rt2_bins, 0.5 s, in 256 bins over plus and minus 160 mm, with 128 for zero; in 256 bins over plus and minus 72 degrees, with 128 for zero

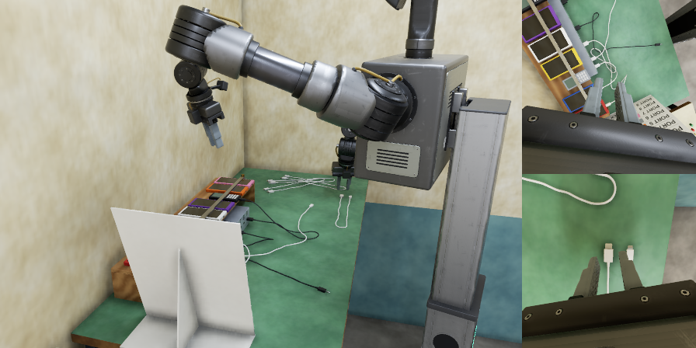R 433 -599 52, 15 -26 -95, -87 -49 0, 30. L 528 184 422, -13 -29 -95, -91 41 0, 20. Base. Camera -182 1120 732, 49 -81 -33, -86 -52 0

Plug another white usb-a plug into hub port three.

0 129 128 125 128 128 128 186 128 128 128 128 128 128 209 128 128 128
